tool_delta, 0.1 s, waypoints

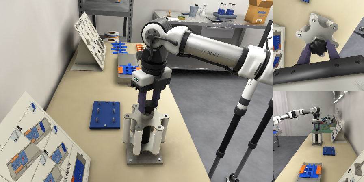R 63 355 500, 0 100 0, 80 0 59, 43. Camera 546, 4 52 85, 100 -7 0

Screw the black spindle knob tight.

R500500502500500604490
